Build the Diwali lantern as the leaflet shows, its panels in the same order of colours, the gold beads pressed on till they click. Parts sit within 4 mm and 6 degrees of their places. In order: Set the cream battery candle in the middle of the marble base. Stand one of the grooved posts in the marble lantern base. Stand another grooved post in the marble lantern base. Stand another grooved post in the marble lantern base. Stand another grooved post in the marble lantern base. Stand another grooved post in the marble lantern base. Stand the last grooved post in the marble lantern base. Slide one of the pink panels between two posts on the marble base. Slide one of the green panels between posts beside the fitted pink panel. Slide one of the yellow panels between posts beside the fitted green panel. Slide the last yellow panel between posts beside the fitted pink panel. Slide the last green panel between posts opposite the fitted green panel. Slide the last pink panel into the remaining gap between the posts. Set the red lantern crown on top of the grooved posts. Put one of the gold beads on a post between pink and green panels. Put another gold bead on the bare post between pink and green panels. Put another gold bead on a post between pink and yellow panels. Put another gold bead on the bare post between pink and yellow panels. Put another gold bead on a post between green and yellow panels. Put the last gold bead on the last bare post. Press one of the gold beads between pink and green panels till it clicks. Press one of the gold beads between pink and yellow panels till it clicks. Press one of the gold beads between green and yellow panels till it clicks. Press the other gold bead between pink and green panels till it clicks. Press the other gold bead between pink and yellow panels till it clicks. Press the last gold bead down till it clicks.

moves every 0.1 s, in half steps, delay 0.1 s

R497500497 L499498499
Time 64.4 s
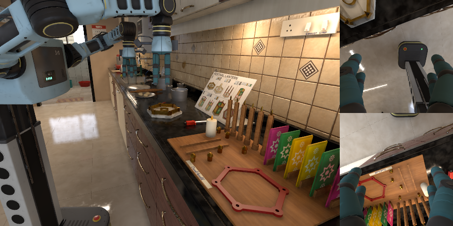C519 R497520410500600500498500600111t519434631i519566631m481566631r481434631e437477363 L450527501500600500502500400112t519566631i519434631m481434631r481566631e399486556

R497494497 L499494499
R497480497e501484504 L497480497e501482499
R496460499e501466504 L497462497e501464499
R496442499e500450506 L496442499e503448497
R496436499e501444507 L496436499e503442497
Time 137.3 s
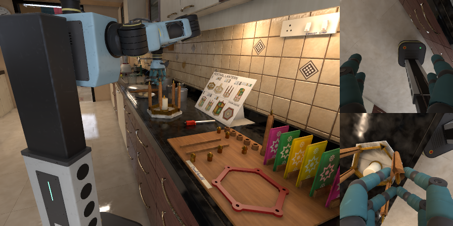C519 R483544529501600499431500428015t518486630i519517631m481505627r481494627e521475465 L383511529500600500595500468112t519566631i519434631m481434631r481566631e314470500

R458500529
hold
hold
R500500500
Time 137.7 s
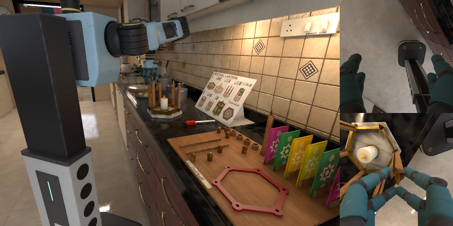C519 R473544536500600499436500423015t518486630i519517631m481505627r481494627e513475472 L383511529500600500595500468112t519566631i519434631m481434631r481566631e314470500

Ri500476489
hold
R500502497500498500500
R504516496500494500500
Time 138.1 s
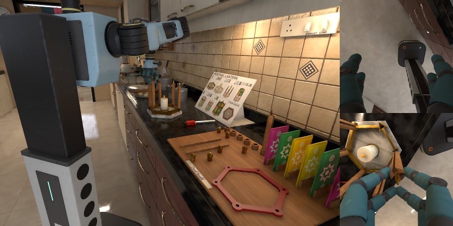C519 R473544536500600500436500423015t518485630i519517630m481505627r481494627e513475472 L383511529500600500595500468112t519566631i519434631m481434631r481566631e314470500

R507532496499490501500
R509542497
R506544497
R503542497
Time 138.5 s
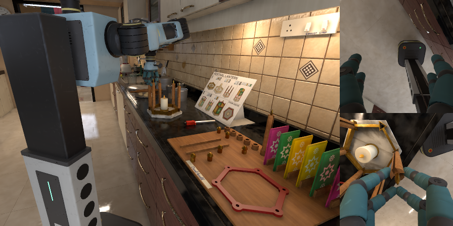C519 R474548536500600499439499421015t518485630i519517630m481505627r481494627e513477472 L383511529500600500595500468112t519566631i519434631m481434631r481566631e314470500

R501538499
R500528497
hold
hold
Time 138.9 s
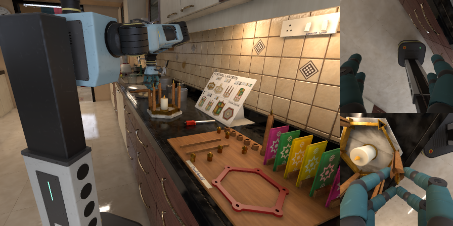C519 R474554536500600499440499420015t518485630i519517630m481505627r481494627e513480473 L383511529500600500595500468112t519566631i519434631m481434631r481566631e314470500

hold
Rt500510496i500482493m500492496r500508496
Rt500504499i500494498m500497499r500503499
R501500499t500499500i500501500m500501500r500499500
Rt500497500i500503500m500503500r500497500
Rt500496500i500504500m500504500r500496500
hold
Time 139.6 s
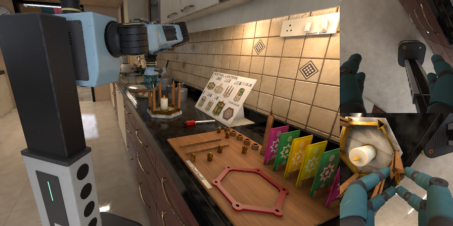C519 R474554536500600499440499420019t518483631i519519631m481507628r481492627e513481473 L383511529500600500595500468112t519566631i519434631m481434631r481566631e314470500

Rt500498500i500501500m500506501r500495501
Rt500498500i500499500m500508502r500493502
R501494496t500495500i500503500m500513503r500488503
R501476496t500495500r500489502
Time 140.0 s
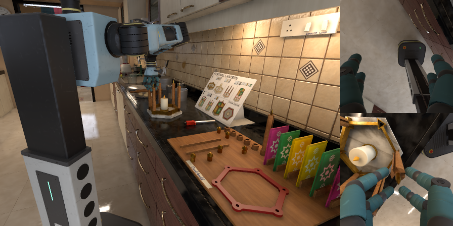C519 R474554536500600499440499420025t518480631i519522631m481513628r481487628e513481473 L383511529500600500595500468112t519566631i519434631m481434631r481566631e314470500

R501450496m500508502r500492502
R506416492
R516394482501502501500
R549406453500510500500m500502500r500498500
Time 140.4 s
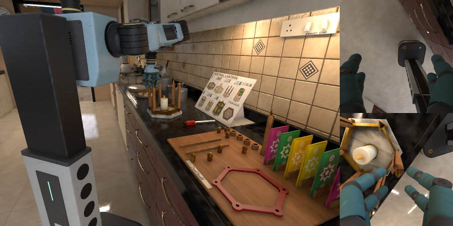C519 R474549536500600499440499420033t518475631i519525631m481523631r481477631e513478472 L383511529500600500595500468112t519566631i519434631m481434631r481566631e314470500

R585432421500520500500r500499500
R612460397500526500500m500501500
R627476384500530500500
R631484379499532501500e589500364
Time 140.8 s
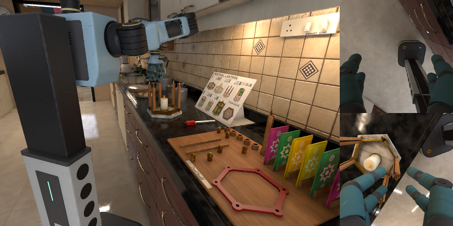C519 R484536527500600500434500425033t518475631i519525631m481525631r481475631e523472461 L383511529501600500595499468112t519566631i519434631m481434631r481566631e313470500

R631488377497532500500e578508356
R631490377497532500500e564518356
R628490377497532500500
R628492377497532500500
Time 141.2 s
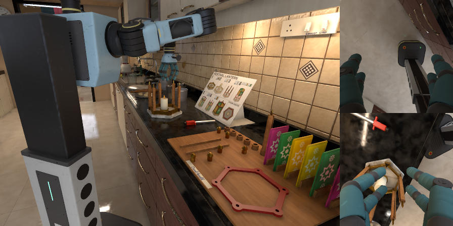C519 R504534509499600501422500437033t518475631i519525631m481525631r481475631e537473439 L383511529500600500595500468112t519566631i519434631m481434631r481566631e314470500

R631494377499532499500
R631498377499532499500
R631502377499532499500
R630506378499532499500
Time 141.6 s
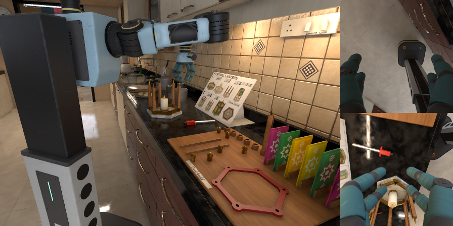C519 R524533491499600501413500451033t518475631i519525631m481525631r481475631e542480416 L383511529500600500595500468112t519566631i519434631m481434631r481566631e314470500

R630510378497532500500
R630514378496532499500
R631516377496532499500e468558412
R631520377497532497500
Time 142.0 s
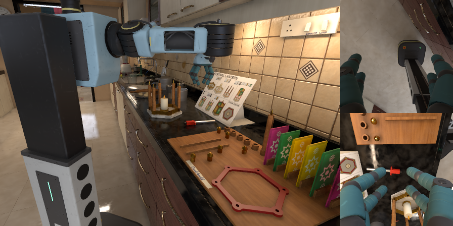C519 R544534473499600501406499466033t518475631i519525631m481525631r481475631e539490397 L383511529500600500595500468112t519566631i519434631m481434631r481566631e314470500

R628524377499532499500
R628528377499532499500
R628528377499532499500e475526460
R628528377497532497500e482520473
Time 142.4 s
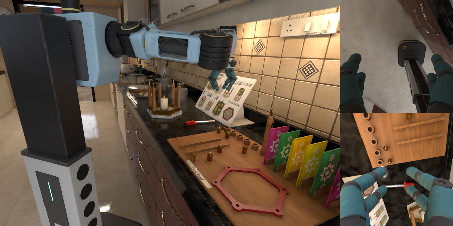C519 R564537455499600501402499482033t518475631i519525631m481525631r481475631e534498386 L384511529500600500595500468112t519566631i519434631m481434631r481566631e314470500

R630528378497532497500e488514484
R630530378497532497500
R625530379497532497500
R614526388497530497500
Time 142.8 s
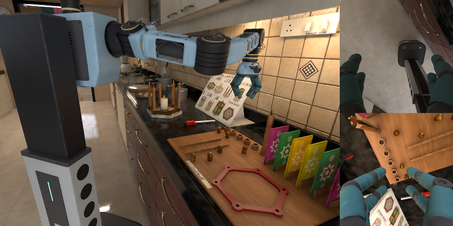C519 R584541437499600501400499499033t518475631i519525631m481525631r481475631e532500383 L384511529500600500595500468112t519566631i519434631m481434631r481566631e314470500

R595522406499524496500
R565512435499516496500
hold
hold
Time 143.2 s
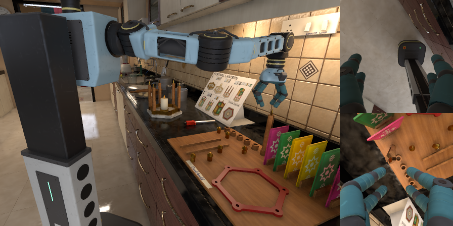C519 R600545422499600502401499513033t518475631i519525631m481525631r481475631e534497385 L384511529500600500595500468112t519566631i519434631m481434631r481566631e314469500

R503500492
hold
hold
hold
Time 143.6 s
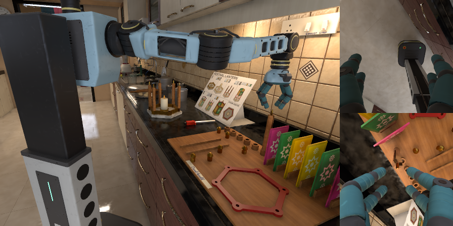C519 R602545420500600501401500514033t518475631i519525631m481525631r481475631e534497385 L384511529500600500595500468112t519566631i519434631m481434631r481566631e314469500

hold
R496516499e500510500
R493534498499498499500
R493548498
R494552497
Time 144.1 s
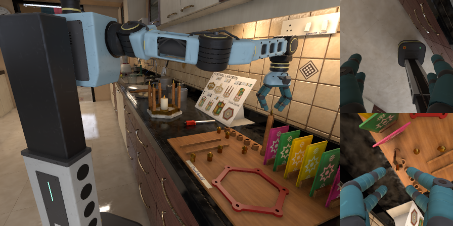C519 R602548420500600500401500514033t518475631i519525631m481525631r481475631e534498385 L384511529500600500595500468112t519566631i519434631m481434631r481566631e314470500

R496548499
R496540499
R497524500
R499512499500500500500
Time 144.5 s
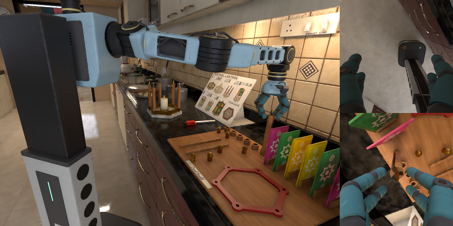C519 R602556420501600500401501513033t518475631i519525631m481525631r481475631e533499384 L384511529500600500595500468112t519566631i519434631m481434631r481566631e314470500

hold
Rt500505500i500495500m500494500r500506500
Rt500511500i500489500m500488500r500512500
Rt500506500i500494500m500494500r500506500
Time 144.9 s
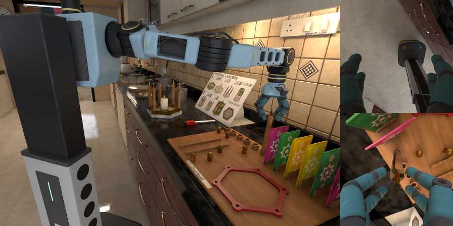C519 R602557420500600500401500513028t518478631i519523631m481522631r481478631e534499385 L384511529500600500595500468112t519566631i519434631m481434631r481566631e314470500

Rt500504499i500493498m500493498r500507498
Rt500508497i500486495m500486495r500513495
Rt500514495i500478491m500479491r500520491
Rt500514494m500483492r500517492
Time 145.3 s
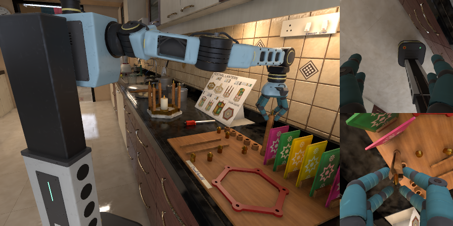C519 R602557420500600500401500513017t518483630i519516630m481510628r481490628e534499385 L384511529500600500595500468112t519566631i519434631m481434631r481566631e314470500

Rt500515494i500479491m500488494r500512494
hold
Ri500478491r500511495
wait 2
R496478499
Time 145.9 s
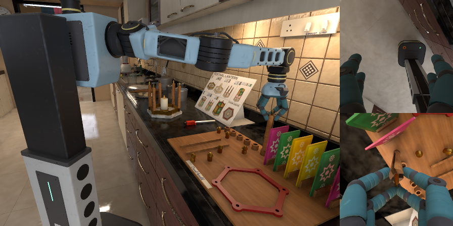C519 R602557420500600500401500513015t518484630i519516631m481506627r481494627e534499385 L384511529500600500595500468112t519566631i519434631m481434631r481566631e314470500

R496456501
R489428508
R477414522e500498500
R448428556e497506497
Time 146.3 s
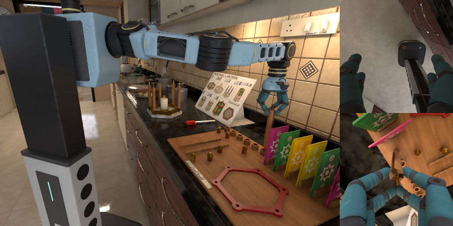C519 R601551421500600500401500513015t518484630i519516631m481506627r481494627e534498384 L384511529500600500595500468112t519566631i519434631m481434631r481566631e314470500

R419454589
R396480614
R384492628
R379498633
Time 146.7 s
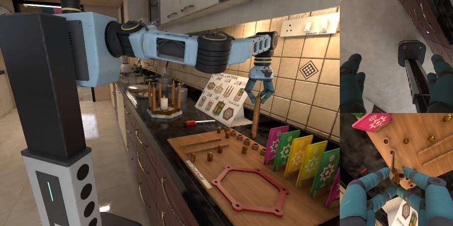C519 R592543431501600500401501513015t518484630i519516631m481506627r481494627e533499383 L384511529500600500595500468112t519566631i519434631m481434631r481566631e314470500

R377500635501502501500e516488529
R376502633e525482546
R377502635
R377502635
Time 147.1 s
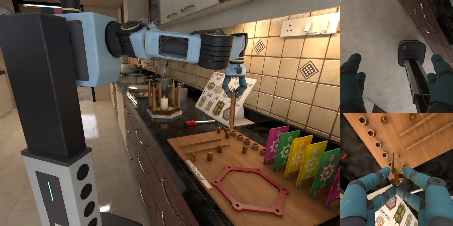C519 R575543452502600499401502514015t518484630i519516631m481506627r481494627e535497387 L384511529500600500595500468112t519566631i519434631m481434631r481566631e314470500

R376502633501502504500
R376502633
R376502633
R376502636
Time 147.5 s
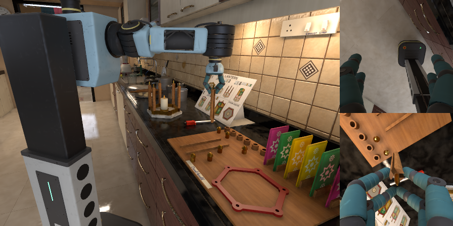C519 R557543473501600499401502515015t518484630i519516631m481506627r481494627e540490399 L384511529500600500595500468112t519566631i519434631m481434631r481566631e314470500

R376502636e506436636
R376502636501502501500e494442644
R377500635e480444650
R379500633t500513495i500477489
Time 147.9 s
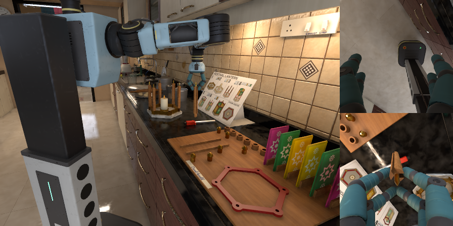C519 R536544497501600499401501515015t518484630i519516631m481506627r481494627e542481419 L384511529500600500595500468112t519566631i519434631m481434631r481566631e314470500

R377502635
R377502635504502501500
R379502633
R389502621
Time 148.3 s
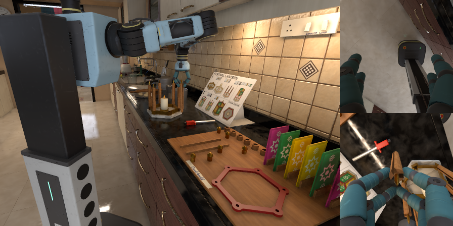C519 R519544518501600499401501516015t518484630i519516631m481506627r481494627e536475442 L383511529500600500595500468112t519566631i519434631m481434631r481566631e314470500

R403502601
R434500569
R461500537
hold
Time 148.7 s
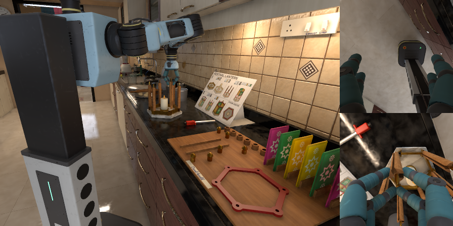C519 R505544533501600499401501516015t518484630i519516631m481506627r481494627e526475459 L383511529500600500595500468112t519566631i519434631m481434631r481566631e314470500

hold
hold
hold
hold
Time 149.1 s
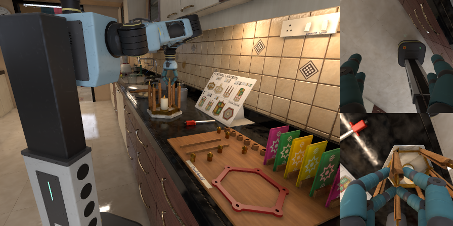C519 R504544534500600500401500516015t518484630i519516631m481506627r481494627e524475461 L383511529500600500595500468112t519566631i519434631m481434631r481566631e313470500

hold
R503500497
R504500496
hold
hold
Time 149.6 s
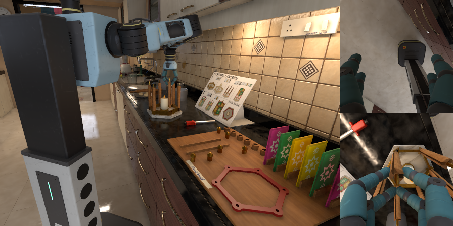C519 R504544534500600500401500516015t518484630i519516631m481506627r481494627e524475461 L383511529500600500595500468112t519566631i519434631m481434631r481566631e314470500

hold
hold
R497514494500498503500
R496530493499496504500
R496540493
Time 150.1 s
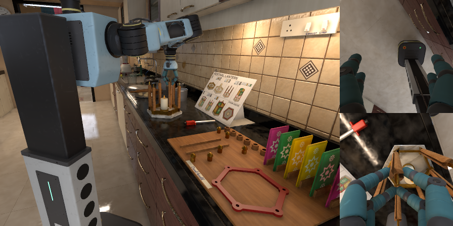C519 R504545534500600500401500516015t518484630i519516631m481506627r481494627e525475461 L383511529500600500595500468112t519566631i519434631m481434631r481566631e314470500

R499542493500498503500
R499540496
R499536496
R499526496
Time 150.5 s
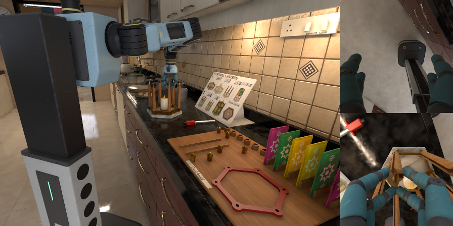C519 R504551533498600500401499515015t518484630i519516631m481506627r481494627e525478461 L383511529500600500595500468112t519566631i519434631m481434631r481566631e314470500

hold
R500506497
hold
hold
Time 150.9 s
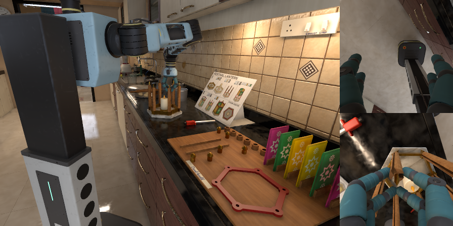C519 R503555533498600500401498515015t518484630i519516631m481506627r481494627e525480462 L383511529500600500595500468112t519566631i519434631m481434631r481566631e314470500

Rt500510497i500482492m500492496r500508496
Rt500503499i500494498m500497499r500503499
R500498497t500499500i500501500m500501500r500499500
Rt500497500i500503500m500503500r500497500
Rt500497500i500503500m500503500r500497500
hold
Rm500506501r500494501
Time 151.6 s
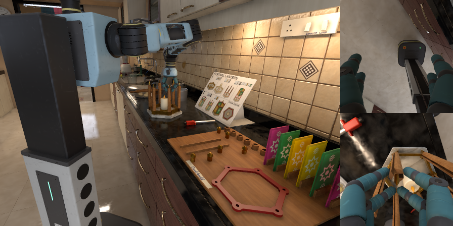C519 R503555533498600500401498515022t518481630i519519631m481509628r481491627e525480462 L383511529500600500595500468112t519566631i519434631m481434631r481566631e314470500

Ri500501500m500508502r500492502
R500496497t500495501i500505501m500513503r500487503
R500478497i500505500m500511502r500489502
R500452497t500504501i500495500m500499502r500501502
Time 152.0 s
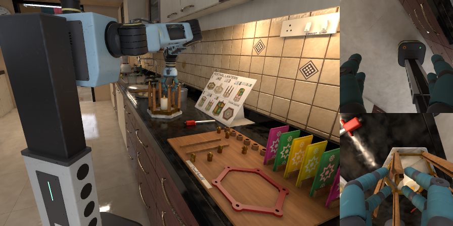C519 R503554533498600500401498515028t518478631i519522631m481518630r481482630e525480462 L383511529500600500595500468112t519566631i519434631m481434631r481566631e314470500

R504418493t500505500i500494500m500497501r500503501
R512398483500496500500t500506500e507456479
R538414447500480500500t500505500i500495500m500496500r500504500e532464447
R564446411500462500500t500505498i500494498m500494498r500506498e554478412
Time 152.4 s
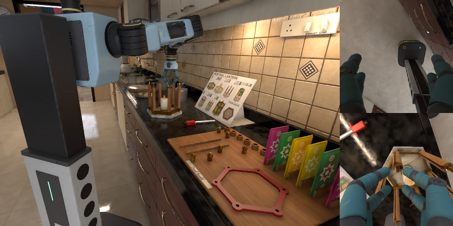C519 R504545533498600500401498514020t518482631i519518631m481518631r481482631e526476460 L383511529500600500595500468112t519566631i519434631m481434631r481566631e314470500

R587478380499448501500t500503500i500497500m500497500r500503500
R600498365499440501500t500506498i500492497m500492497r500508497
R603506359499436501500t500499501i500501501m500501501r500499501
R602510358499436499500t500499501i500501501m500501501
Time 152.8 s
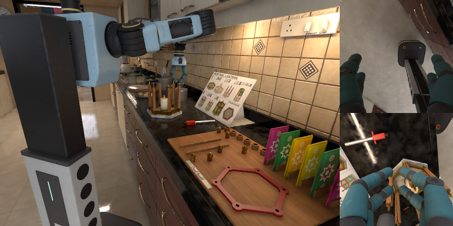C519 R515538518498600500400498492009t518487631i519513630m481513630r481488630e535474444 L383511529500600500595499468112t519566631i519434631m481434631r481566631e313470500

R602512358499436499500
R602512358499436499500t500499500
R602512358499436499500i500501500m500501500
R602512358499436499500
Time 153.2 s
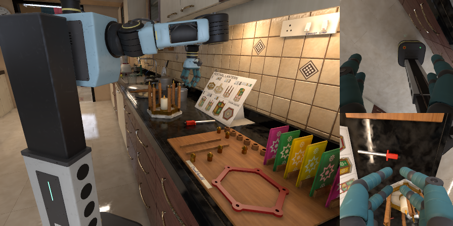C519 R533540494498600500410499456011t518486631i519513631m481513631r481486631e542480420 L383511529500600500595500468112t519566631i519434631m481434631r481566631e314470500

R602514358499436499500
R602512358499436499500
R602512358499436499500e464562390
R603512356497436497500e459560403
